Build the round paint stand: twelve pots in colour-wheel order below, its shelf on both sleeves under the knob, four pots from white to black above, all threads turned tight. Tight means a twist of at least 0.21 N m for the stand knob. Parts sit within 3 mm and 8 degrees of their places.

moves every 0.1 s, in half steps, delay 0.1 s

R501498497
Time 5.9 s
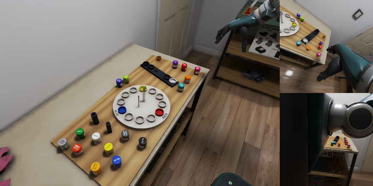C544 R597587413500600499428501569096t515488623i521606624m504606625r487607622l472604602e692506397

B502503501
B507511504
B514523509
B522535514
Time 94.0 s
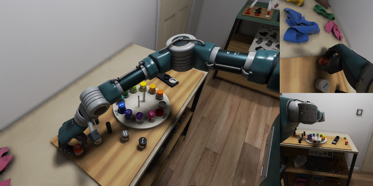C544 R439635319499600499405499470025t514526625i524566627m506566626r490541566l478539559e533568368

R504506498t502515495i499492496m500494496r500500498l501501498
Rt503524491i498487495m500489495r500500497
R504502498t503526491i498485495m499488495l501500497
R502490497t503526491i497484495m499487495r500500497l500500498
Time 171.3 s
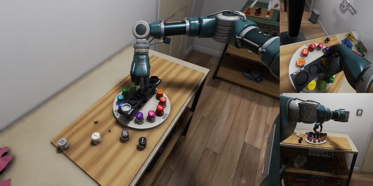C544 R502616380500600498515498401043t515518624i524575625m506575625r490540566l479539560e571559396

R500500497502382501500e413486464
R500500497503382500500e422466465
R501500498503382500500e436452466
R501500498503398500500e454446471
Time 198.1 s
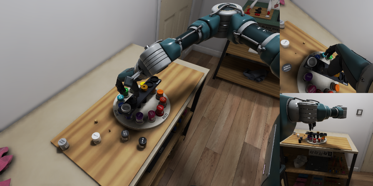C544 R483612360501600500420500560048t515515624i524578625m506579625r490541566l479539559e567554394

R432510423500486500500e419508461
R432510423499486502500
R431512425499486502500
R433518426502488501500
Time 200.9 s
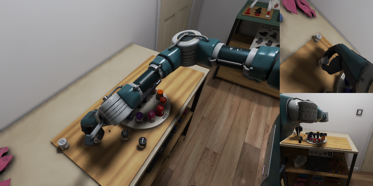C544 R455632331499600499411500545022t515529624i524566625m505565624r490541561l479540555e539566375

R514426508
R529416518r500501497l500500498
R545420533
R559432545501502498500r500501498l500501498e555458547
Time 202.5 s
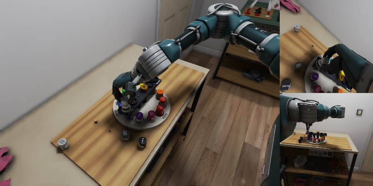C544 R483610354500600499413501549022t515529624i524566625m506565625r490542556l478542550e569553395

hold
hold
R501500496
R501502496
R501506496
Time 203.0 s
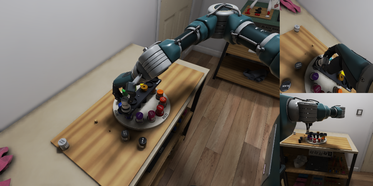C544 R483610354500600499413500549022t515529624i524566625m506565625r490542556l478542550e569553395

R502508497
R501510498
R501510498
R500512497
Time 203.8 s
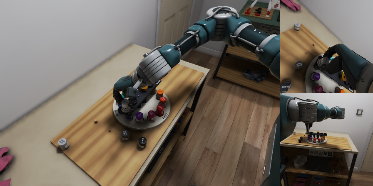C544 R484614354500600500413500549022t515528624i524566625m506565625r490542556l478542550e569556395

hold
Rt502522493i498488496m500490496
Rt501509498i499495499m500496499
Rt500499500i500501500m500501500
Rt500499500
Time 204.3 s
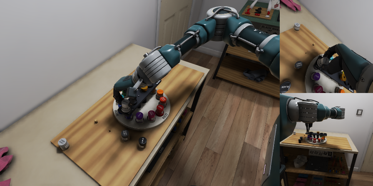C544 R484614354500600500413500549025t515527624i524566625m506566625r490542556l478542550e569556395

R501494496t500499500i500502500m500502500
R501488496t500499500i500502500m500502500
R501474496t500496500i500504500m500504500
R496462495t500490500i500509500m500510500r500498503l500499501
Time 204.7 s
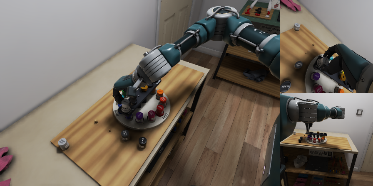C544 R484612354500600500413500549030t515525624i524569626m506569625r490542556l478542550e569555395

R478458486i499509500r500498506l501498505
R456466475r500499505l501497505e455474480
R428490463m501502500r500500503l501499506
R411512452r500500502
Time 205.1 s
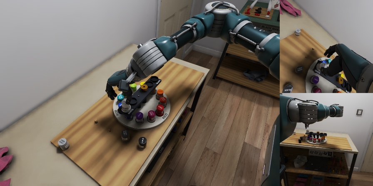C544 R475606350500600500413500549047t514516624i524578626m506578625r490541561l479539556e561551392

R404528448r500500502
R403534449500500500500r500500502l500500502e414520442
R405534450r500500502e420518437
R405534450r500500502
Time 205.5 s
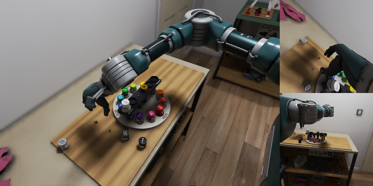C544 R455612340501600500413501549048t515516624i523578626m507578625r490541564l478539559e543554379

R406538449r500500502
R405536450
R409536451
R416536456e447542409
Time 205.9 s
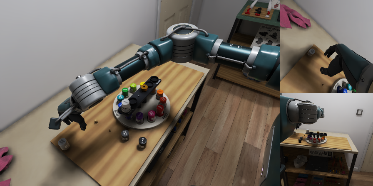C544 R436620330501600499413501549048t515516624i523578626m507578625r490541566l478539559e528561362

R433536463500498503500e460546419
R453538476e473538436
R477536488e484522461
R492530497e497518483
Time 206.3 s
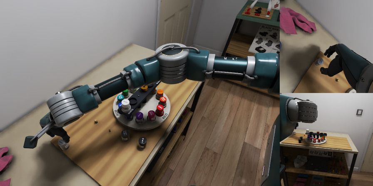C544 R425627324501600499412501548048t515516624i523578626m507578625r490541566l478539559e522567349

R502520501e499514494
R503512500
R503504500
hold
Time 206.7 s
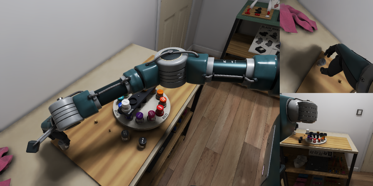C544 R425630324500600499413500548048t515516624i523578626m507578625r490541566l478539559e522569349

hold
hold
hold
R504500501
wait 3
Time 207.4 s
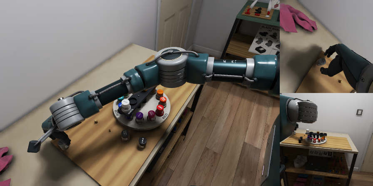C544 R425630325500600499413500548048t515516624i523578626m507578625r490541566l478539559e522569349

R500512500t500503500i500497500m500497500
R500524500t500508500i500491500m500492500
R500530500t500512500i500488500m500488500
R501524498t500511500i500487500m500488500
R501514498t500510500i500494500m500495500
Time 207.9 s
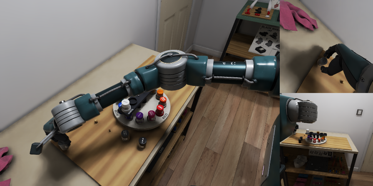C544 R425635325500600499413500548029t515525624i524568626m507568625r490541566l478539559e522572348

Rt500499500i500498500
Rt502509497i499494498m499495498r500500499l501500499
Rt503519494i498488496m499490496r500500497l501500497
R502500497t503527490i498485495m499487494
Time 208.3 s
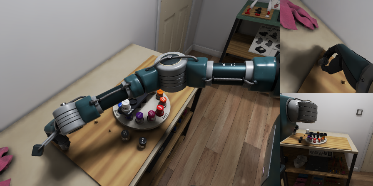C544 R425636325500600500413500548024t515527624i524566626m506565625r490541565l479539559e522572348

R502490497m500488495r500500497
R504474498t503527490i498485495m500488495r500500497l500500498
R504450501l501500498
R508432503r500500497l501501498
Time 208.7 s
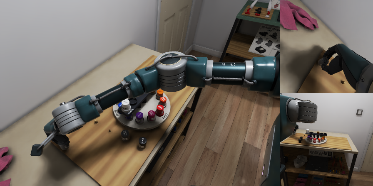C544 R425633325500600499413500548022t515528624i524565625m506564625r490540561l479540556e522570349

R525416513r500501497l500501498
R546412526
R569422541i497484495r500501497l500500498
R583438549
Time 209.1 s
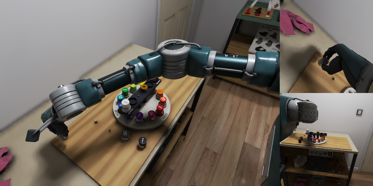C544 R431616328499600500413500548022t515528624i524565625m506564625r490541558l479541553e528563361

R594454554r500501498l500501498
R599464555e570482583
R599468555e577482578
R599468555498502499500e581482572
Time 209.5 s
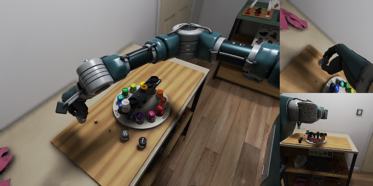C544 R450607340499600500413499549022t515528624i524566626m506564625r490542556l478541551e543559379

R599470555e585484567
R599470555e591484559
R599472555
R597472554
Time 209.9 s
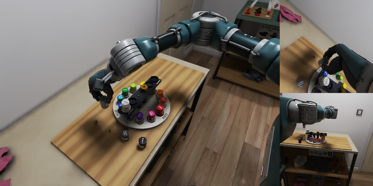C544 R470600352499600499413499549022t515528624i524566626m506564625r490542556l478541551e561555392

R595496552
R585510547
R556534531
R528548513501500498500e536516509
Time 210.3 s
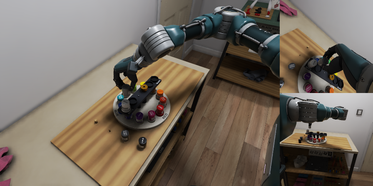C544 R488600362499600499413500549022t515528624i524566626m506564625r490542556l478541551e580557399

R507548500
R500532497
R500518497
R501512498
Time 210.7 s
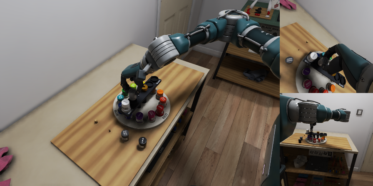C544 R490609363500600499413500549022t515528624i524566626m506564625r490542556l478541551e581560399

hold
hold
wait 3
R499498494
hold
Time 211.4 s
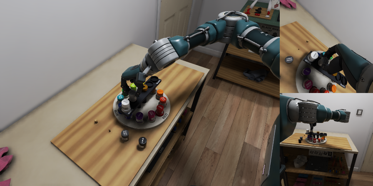C544 R490610364500600499413500549022t515528624i524566626m506564625r490542556l478541551e581560399

hold
hold
R501500496
R499502494
R499506494
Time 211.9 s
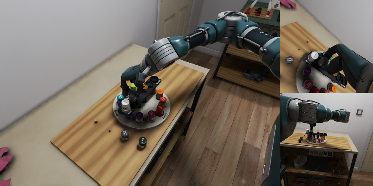C544 R490610363500600499413500549022t515528624i524566626m506564625r490542556l478541551e581561399

R500510497
R501512498
R501510498
R501510496
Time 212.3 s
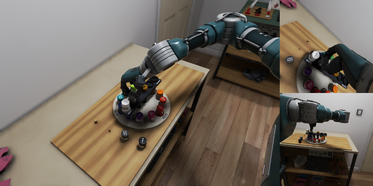C544 R490612363500600499413500549022t515528624i524566626m506564625r490542556l478541551e581562398

R501512496
hold
Rm500489496r500501499
R500500497
hold
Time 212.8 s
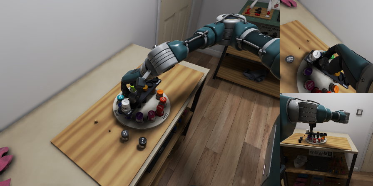C544 R490614363500600499413500549022t515528624i524565626m507564625r490543556l478541551e581563398

hold
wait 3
R501500498501500498500t501515496i499491497m499493498
Rt500501500i500499500m500499500
Rt500499500i500501500m500501500
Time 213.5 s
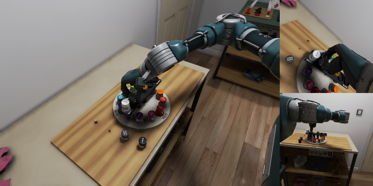C544 R490614363500600500413501549024t514527624i524566626m506565625r490543556l478541551e580562398

R501498496t500499500i500502500m501502500
R501494496t500499500i500502500m500502500
R501486496t500498500i499502500m500503500
R500472497t500493500i499507500m500508500r500499502l500499502
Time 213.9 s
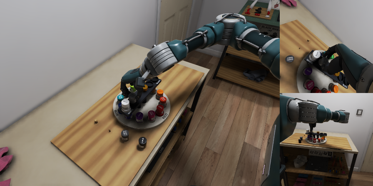C544 R490612363501600500413501549029t514525624i524568626m507568625r490543556l478541551e580562398

R499464494502498501500t501490500i500510500m500511500r500498506l501498505
R496466475502488501500r500499504l500499504
R491476454500478500500r500498504
R487488443500470500500r500499505l500500502
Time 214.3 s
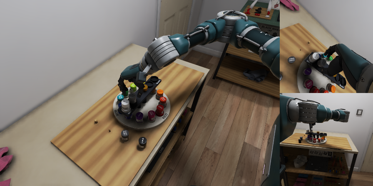C544 R489606359500600500409500542048t515516624i524578626m507578625r490541561l478540555e578559398

R486494445500464500500
R488498449500462500500
R490498453500462500500r500500502l500500502
R490502453500462500500e490498497
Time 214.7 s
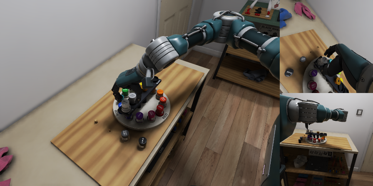C544 R486606348500600500402500518049t515515624i524578626m507579625r490540565l478540557e575560397

R489506450500462500500e484496495
R489518447500462500500l501499502
R489534447500464500500
R490558453500472500500
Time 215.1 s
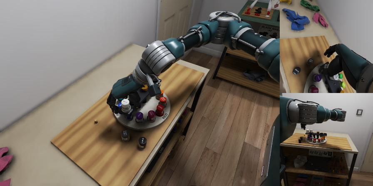C544 R484609338500600500400500490049t515515624i524578626m507579625r490540566l479539560e571561396

R493580462500482500500
R497582478
R499568492
R502548497
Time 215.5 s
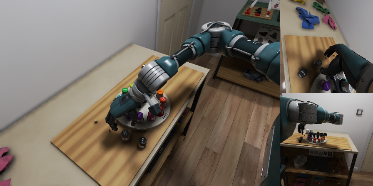C544 R483625334501600500402501482049t515515624i524578626m507579625r490540566l479539560e568570394

R502532497
R500520497500500500500
R500512497
hold
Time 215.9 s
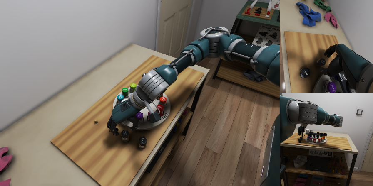C544 R483630333501600500402501482049t515515624i524578626m507579625r490540566l479539560e568573393

R501502498
Re503496500
hold
hold
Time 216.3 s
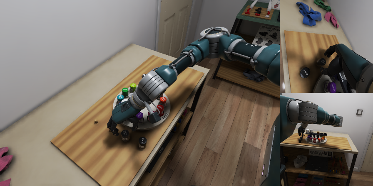C544 R483630334500600500402500482049t515515624i524578626m507579625r490540566l479539560e569572393

hold
hold
R500510497t500506500i500493500m500494500
R500524497499500502500t500511500i500488500m500489500
R501530496t500512500i500487500m500488500
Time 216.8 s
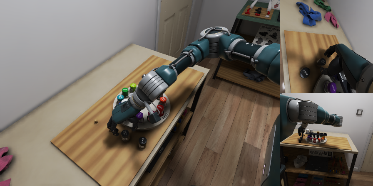C544 R483632334500600500402500482043t515518624i524575626m507575625r490540566l479539560e569574393

R501526498t500510500i500491500m500488500
R500516497t500509500i500493499m500495500
Rt500502499m499498499
Rt501514496i498491497m499494497r500501498l500500498
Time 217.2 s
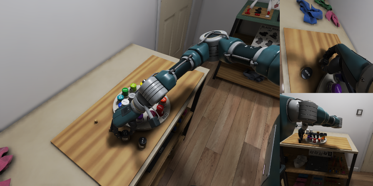C544 R482636333499600499402499482025t515526625i524565626m507566626r490540566l479539560e569576392

Rt502524491i497487496m499489495r500500497
R503500500t503527490i497486495m500488495l501500497
R503490500t503528490i498484495m500487495r500500497
R501476498r500500497l501501497
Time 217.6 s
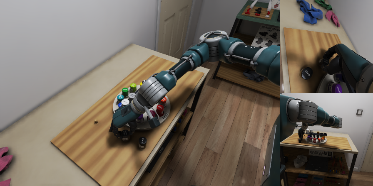C544 R483636333500600499402500482023t515527624i524564626m506565625r491540563l479539557e569576392

R500454497t502523493i498486496m499489496e495468506
R500436497r500500497l500500498
R501414496i497487496l500500498
R501398498t502523493m500490496r499500497l500500498
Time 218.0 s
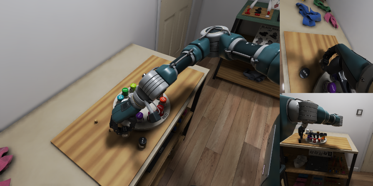C544 R483626334500600499402500483023t515527624i524564626m506565625r491540560l479539554e569569394

R506392509
R514398525501506498500t502522493i498488496r500501498l500501498
R525416548500516497500e543452519
R533438566498524499500
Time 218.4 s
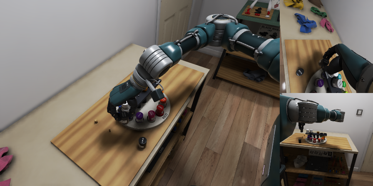C544 R484605337500600500401500485023t515527624i524564626m506565625r490540558l479540552e573558397

R537466579500532500500i498487496r499501499l500501499
R538488577500536500500
R535498575500538500500t503524492i498486495m500489496r499501499
R533502571501536498500e555492510
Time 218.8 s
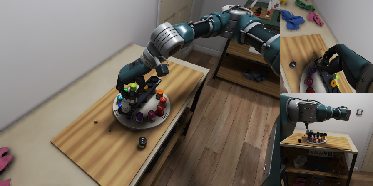C544 R492599354500600499400500508023t515527624i524564626m506565625r490541556l478541551e586556400

R534504569501536498500
R534504569501536498500r500502499
R535504570500538500500
R536506573502536501500
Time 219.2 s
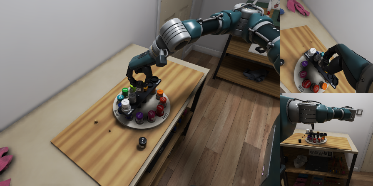C544 R499600369500600499406501534023t515527624i524563626m506564625r490543556l478541551e597555401

R537510579503534500500t502521494i498489497m500491497
R537516579501532498500t502520494
R530524561501522498500t502519495m500492497
R521532540500512500500t502518495e530506497
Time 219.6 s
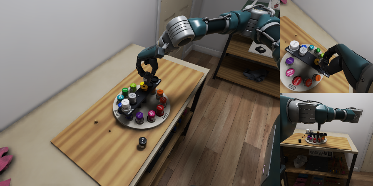C544 R506602385500600499417501555023t515527624i524564626m506565625r490543555l478541551e606557400

R510534517e518502499
R502528504i498490497e508508499
R500518497e503506500
R501510496e503504500
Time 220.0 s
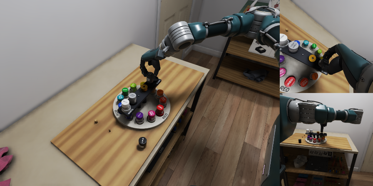C544 R508609389500600499418501558023t515527624i524564626m506565625r490543555l478541551e608558400

hold
hold
hold
R500502497
R500504497503500500500
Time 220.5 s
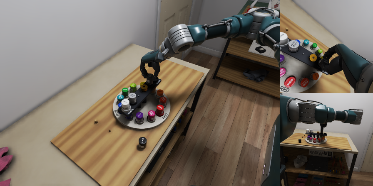C544 R508610389500600499418501558023t515527624i523564626m506565625r490543555l478541551e608558400

R501508496
R501508496
R501510496
R500510497
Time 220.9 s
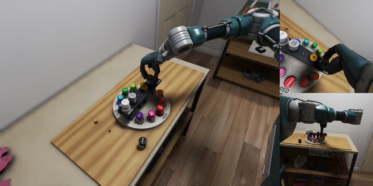C544 R508611389500600500418500558023t515527624i523564626m506565625r490543555l478541551e608559400

R501512496
R502512497
R502508497
hold
